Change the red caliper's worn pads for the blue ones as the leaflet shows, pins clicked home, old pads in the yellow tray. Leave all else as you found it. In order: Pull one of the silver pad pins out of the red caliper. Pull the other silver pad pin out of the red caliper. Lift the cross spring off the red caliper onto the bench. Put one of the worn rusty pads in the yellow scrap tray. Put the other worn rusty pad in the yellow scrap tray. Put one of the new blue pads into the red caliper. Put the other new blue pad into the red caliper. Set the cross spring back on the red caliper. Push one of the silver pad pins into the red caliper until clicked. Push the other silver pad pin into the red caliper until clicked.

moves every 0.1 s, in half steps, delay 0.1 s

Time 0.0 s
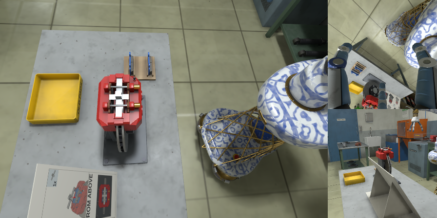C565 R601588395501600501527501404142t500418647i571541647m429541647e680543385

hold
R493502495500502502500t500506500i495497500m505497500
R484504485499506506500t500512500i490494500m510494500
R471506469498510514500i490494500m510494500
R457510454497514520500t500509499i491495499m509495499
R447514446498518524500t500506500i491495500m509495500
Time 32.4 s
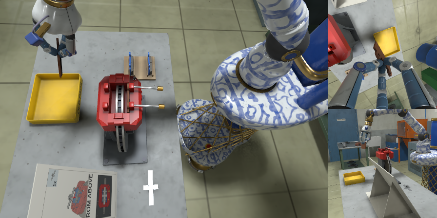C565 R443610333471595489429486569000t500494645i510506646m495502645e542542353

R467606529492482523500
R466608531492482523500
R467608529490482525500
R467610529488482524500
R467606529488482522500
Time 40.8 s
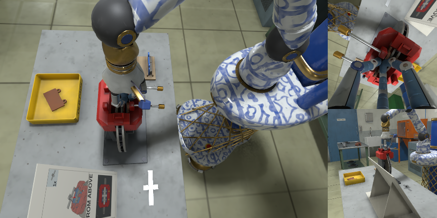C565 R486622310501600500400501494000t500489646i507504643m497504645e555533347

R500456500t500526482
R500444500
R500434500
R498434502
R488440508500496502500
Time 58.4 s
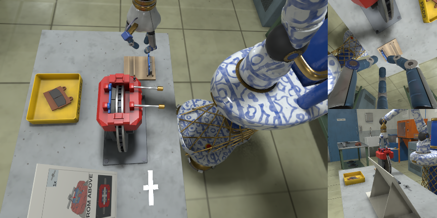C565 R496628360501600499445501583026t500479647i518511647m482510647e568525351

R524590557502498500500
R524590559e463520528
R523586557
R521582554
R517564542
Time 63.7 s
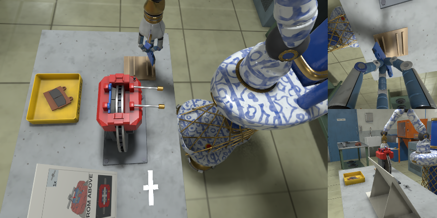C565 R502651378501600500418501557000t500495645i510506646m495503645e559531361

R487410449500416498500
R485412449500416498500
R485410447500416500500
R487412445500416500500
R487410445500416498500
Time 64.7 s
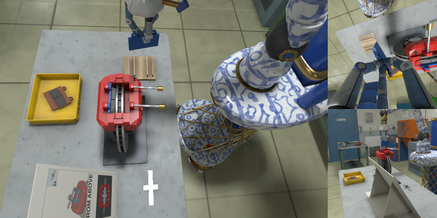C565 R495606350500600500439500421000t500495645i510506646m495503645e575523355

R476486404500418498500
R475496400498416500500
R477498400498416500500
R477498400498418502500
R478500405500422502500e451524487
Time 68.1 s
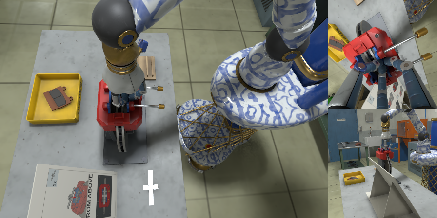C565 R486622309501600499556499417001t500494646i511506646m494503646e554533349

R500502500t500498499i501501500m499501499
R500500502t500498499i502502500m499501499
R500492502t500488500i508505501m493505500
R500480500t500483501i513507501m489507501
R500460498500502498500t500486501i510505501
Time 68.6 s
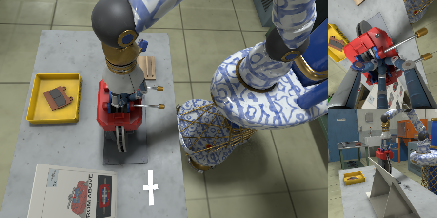C565 R486622310501600499556499417009t500489645i514509646m491505645e554533349

R503448496500506498500t500495501i504502501
R510452479500518500500i498499500
R518460454500532500500i496498500m499500500
R529476426500548500500
R537490405498558500500
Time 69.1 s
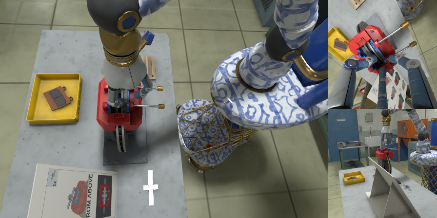C565 R488611305501600499545499411030t500478647i521512647m481511647e557532347

R545498396498564500500
R545500396500564500500
R542510400498564500500
R536526411498564500500
R526554433498564500500
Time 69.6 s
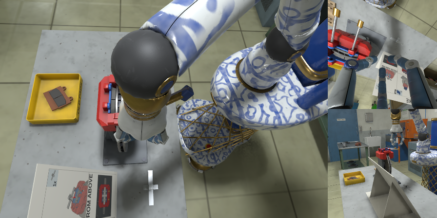C565 R499610279501600500491500400028t500478647i519511647m481511646e558533334

R519582452498564500500
R514600466498564500500
R513606470498564500500
R513608472498564500500
R511610471498564502500
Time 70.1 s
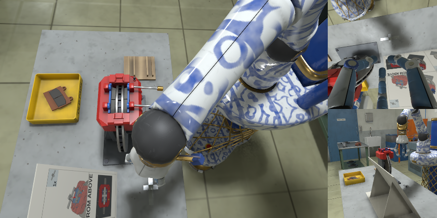C565 R505631266502600500437501422028t500478647i519511647m481511646e555539323

R511610473498562502500
R513610472498564502500
R513608472498562500500
R511600473498558500500
R508580479498546502500
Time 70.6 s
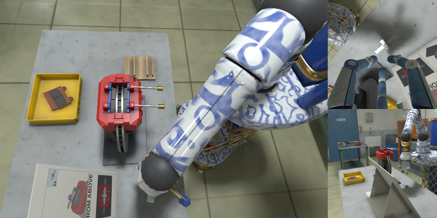C565 R508660259502600500405501469028t500478647i519511647m481511646e551550310

R504554487500532502500
R503526494500516502500
hold
hold
hold
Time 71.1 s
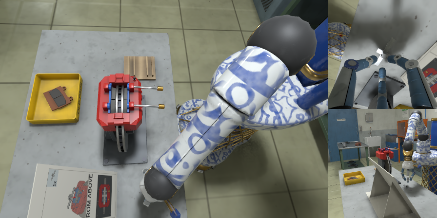C565 R510673256501600500400501494028t500478647i519511647m481511646e551557303

hold
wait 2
R500508500500502500500
R500520500
R500532500498502498500
R502540500
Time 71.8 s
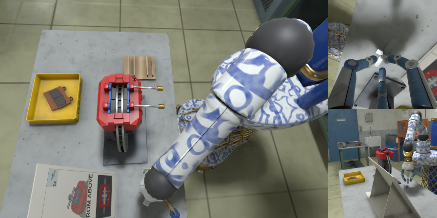C565 R510676256501600500400501495028t500478647i519511647m481511646e550558303

R500542500500502500500
R500538500
R500526500
R500516500
R502506500
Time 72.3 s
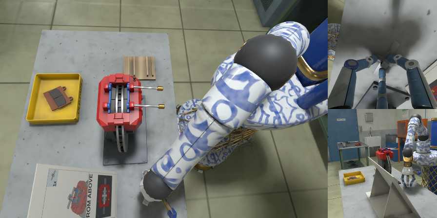C565 R510685256501600500400501496028t500478647i519511647m481511646e548564300

R502502500
hold
hold
Ri498498501m503499501
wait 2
Ri497499501m503498501
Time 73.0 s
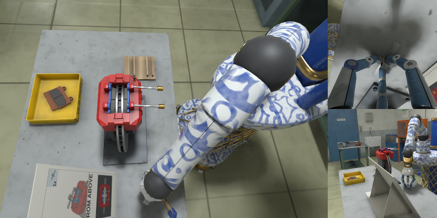C565 R510686256501600499400501496026t500478647i518510648m483510647e548565300

Ri497499500m503498500
Ri496498500m503498500
Ri496497499m504497499
Ri495497499m504498499
Ri495498498m505498499
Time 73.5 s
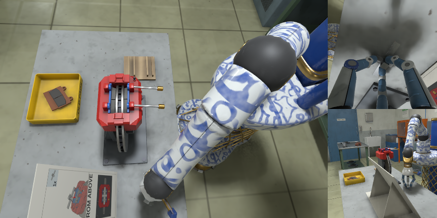C565 R510686256501600499400501496021t500478647i515508648m485508648e548565300

hold
hold
R500488500
R500474502
R499452506
R496430510
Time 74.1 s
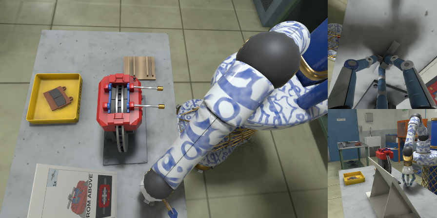C565 R510682256501600499400501496020t500478647i514507648m486507648e548563301

R491410515
R488398520
R487394526
R489392529
R487390528
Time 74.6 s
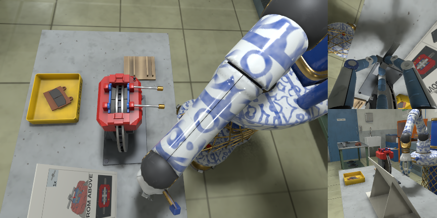C565 R507657260501600499400501495020t500478647i514507648m486507648e553549309

R487390528
R487388526
R487390526
R487388526
R485392528
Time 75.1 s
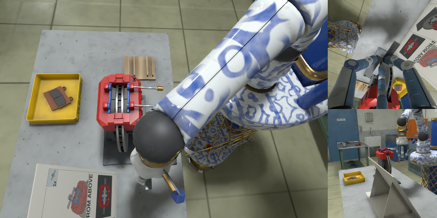C565 R504628267501600499400501495020t500478647i514507648m486507648e560538319

R481404537
R477422549
R467450569
R458478586
R452494597502498500500
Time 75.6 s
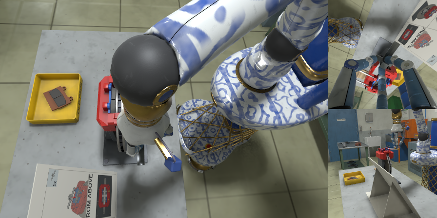C565 R497608280501600499400501495020t500478647i514507648m486507648e563532327

R452500601
R452502599
R455502594
R467504569
R480506545
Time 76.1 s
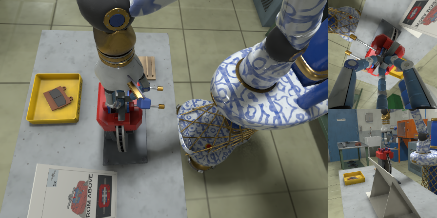C565 R485609305501600499400501494020t500478647i514507648m486507648e560531336

R490504521
hold
hold
hold
hold
hold
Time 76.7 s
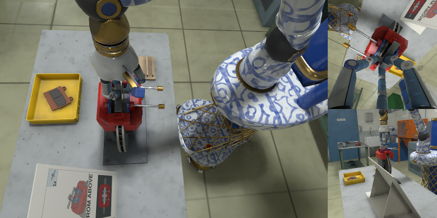C565 R483609309501600499400501494020t500478647i514507648m486507648e559532338

hold
R500508502500500498500
R498518502501498496500
R498526502501498496500
R498528502501500496500
R500526500
R498520500
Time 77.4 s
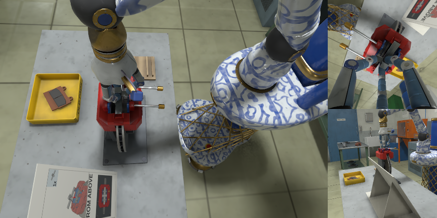C565 R483614310504600500400504493020t500478647i514507648m486507648e556533337

R500514500
R500510500
hold
hold
hold
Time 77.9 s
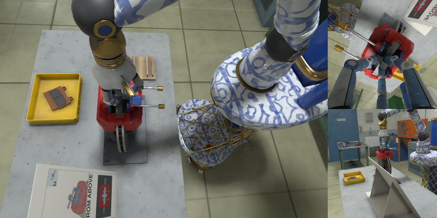C565 R483618309504600500400504494020t500478647i515507648m485507648e555534337

Ri498500499m502500499
R500498500i500499500m500499500
Rt500499500i501500500m499501500
Rt500498500i501501500m498501500
Rt500497500i502502500m498502500
Rt500496500i502502500m497502500
Rt500499500i503502500
R500498502t500502500i503503499m496503499
R500490502t500504500i502502499m498502499
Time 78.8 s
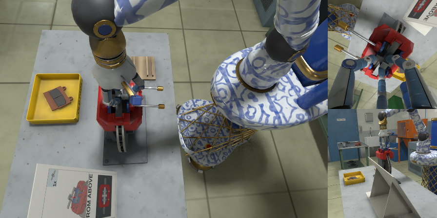C565 R483618309504600500400504494028t500474647i518509648m482509648e555534337

R502482500500500502500t500504500m499502499
R510470504i500501499
R523464508500500502500m501500499
R549472521500500502500
R574484531
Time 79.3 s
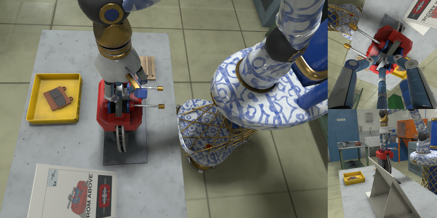C565 R486611311502600500400502494027t500479647i519511646m481510647e559532338

R593492539
R595496539
R576498532
R553500522
R527500511500500498500
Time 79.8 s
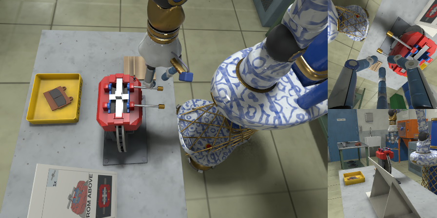C565 R507610320501600499400501494027t500479647i519511646m482510647e579522345

hold
R500500500
hold
hold
hold
hold
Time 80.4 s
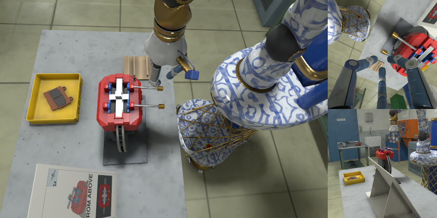C565 R509610321502600500400502494027t500479647i519511646m482510647e582521346

R503508494
R506516489
R506528487
R506536489
R503538492
R501534496
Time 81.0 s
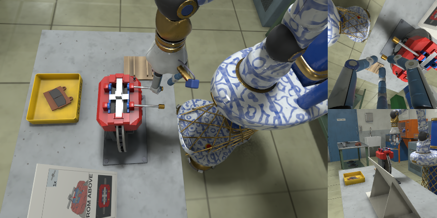C565 R510615318502600500400502494027t500479647i519511646m482510647e581522345

R500528500
R500518500
R502508500
hold
hold
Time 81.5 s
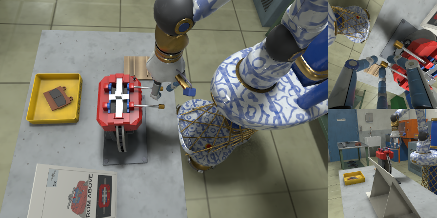C565 R510621318502600500400502494027t500479647i519511646m482510647e579522344

hold
Rt500505501i496498500m505498500
hold
Ri496497500m505497499
Rt500507499i495497499m506497498
Rt500507499i495497499m506496498
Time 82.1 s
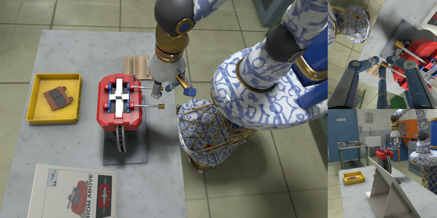C565 R511621318502600500400502494018t500483648i516509646m486508646e579522345

Ri494497498m506497498
Ri494497498m506497498
Ri494498498m507497498
Rt500503499i494498498
Rt500504498
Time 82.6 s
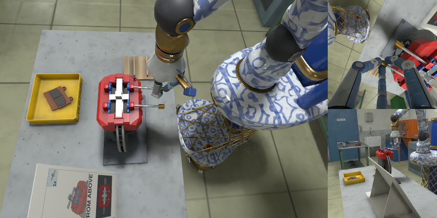C565 R511621318502600500400502494010t500489647i514507647m489506646e579522345

Rt500505497m506498497
Rt500505497
hold
R496496501
R493492503
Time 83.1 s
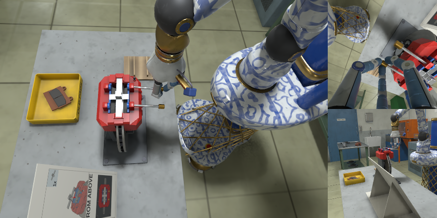C565 R511621318502600500400502494009t500490646i514507647m489506646e579522345

R486492502
R480494500
R478498498
R482500499
hold
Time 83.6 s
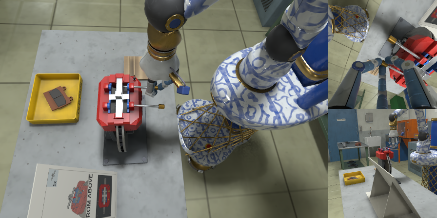C565 R506620318502600500400502494009t500490646i514507647m489506646e576523344

hold
Rt500500501
hold
Rt500504498i493497497
Rt500516490i480490488m519490488
Rt500526482i469484476m530484476
R498500500t500528480i466482471m533482471
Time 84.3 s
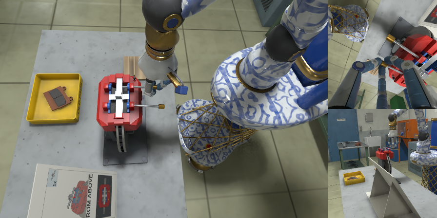C565 R506620318502600500400502494008t500490646i513506646m489505646e575523344

R496500499t500526481
R488498500i467483473m532483473
R480498499t500525482m532484473
R468498498
R464498498
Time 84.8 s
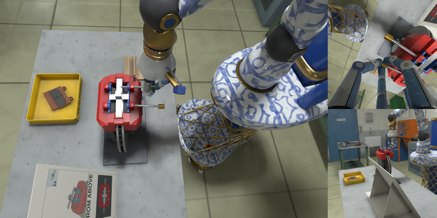C565 R504620318502600500400502494005t500492645i512505645m490504645e574524343

R458496497
R456498498t500527481i468486474m532486474
R458498499
R460496497
R466498498
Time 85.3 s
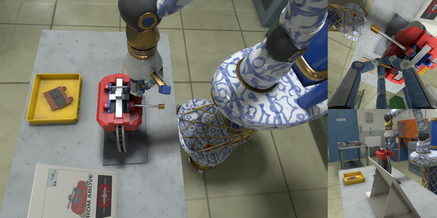C565 R496620317503600500400503494006t500490646i512503645m490502645e567527342

R472498497
R480496499
Ri467486473m532486473
hold
R486498498
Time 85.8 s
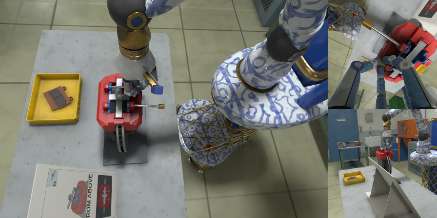C565 R493620317503600500400503494007t500488646i512501645m489500644e564528341

R498498500
R508496499
R510496500
Rt500527482i467485471m532485472
hold
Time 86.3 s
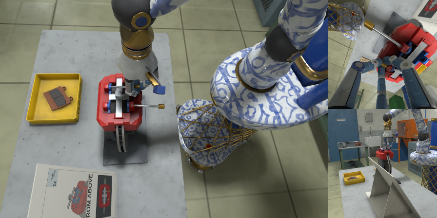C565 R494620317502600499400502494005t500492645i512504646m490503645e566527341

Rt500524483i467483470m533483471
Rt500519488i473486479m526486480
Rt500507497i490495495m510495495
Rt500499500i500500501m500501500
Rt500499500i501500500m499500500
Rt500498499i501500499m499500499
Rt500498500i501500499m499500499
R500496500t500493500i504503499m497503499
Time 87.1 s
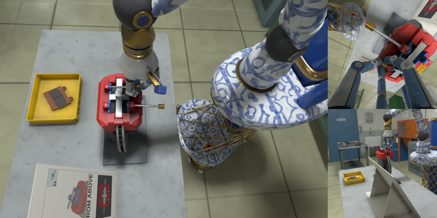C565 R494620317502600499400502494010t500490645i514505646m487505646e567527341

R500490500t500491501i505505500m494506500
R502482500t500492501
R507474497t500495501i502503501m497503501
R516468489
R533472473
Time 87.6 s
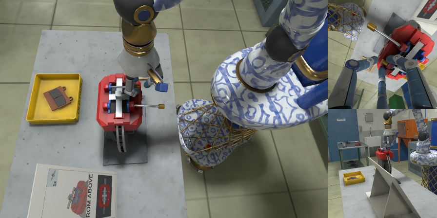C565 R495616317502600499400502494025t500480646i518510646m481510646e568526342

R548484460i500501500
R557494453
R559502452m500501500
R547514464
R530524477
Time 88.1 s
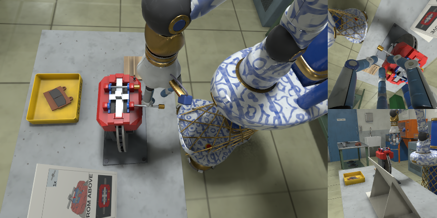C565 R507613307501600500400501494026t500479647i518511646m481510646e577523342

R514534488
R505536495
R500528500
R500518500
R500508500
